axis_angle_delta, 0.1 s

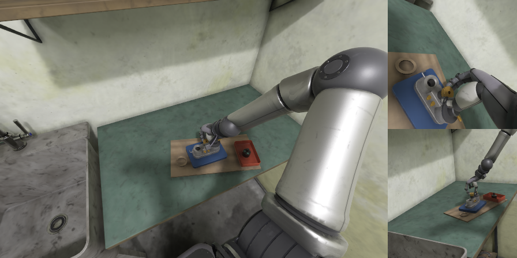R 451 -295 105, 0 1 -100, 100 3 0, 21, tips 11 22 105, 20 54 106, 4 55 105, -8 36 47. Base. Head -30 48. Camera 117 -43 646, 58 -33 -74, -50 -87 0

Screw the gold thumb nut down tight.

position: 0.0 -0.1 0.0; rotation: -0.01 0.01 -1.00 41.5; gripper: 0.6; thumb: 0.4 1.7 -0.5; index: -0.1 -0.8 -0.2; middle: 0.1 -0.6 -0.2; ring: 0.0 0.1 -0.1
base: 0.0 0.0 0.0
head: 0.2 0.0
